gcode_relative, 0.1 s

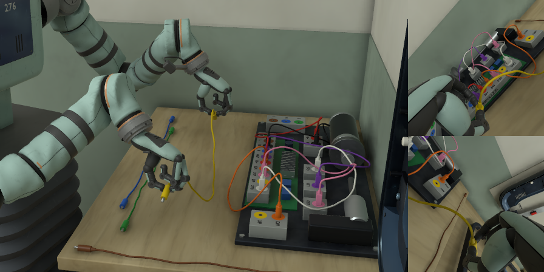R 471 -47 974, 14 -22 -96, 99 4 14, 3, tips 15 27 91, 15 47 92, 5 38 52. L 416 299 990, -2 -4 -100, -98 -21 3, 3, tips 15 -27 91, 15 -47 92, 5 -38 53. Base. Camera 896 -853 1484, -37 84 -40, 91 41 1

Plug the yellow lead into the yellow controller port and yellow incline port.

T1 G91 G1 X0.3 Y6.7 Z3.9 A2.4 B0.7 C-0.3 S0.0
T2 G91 G1 X11.1 Y-6.6 Z2.1 A-3.7 B-0.2 C-1.5 S0.5
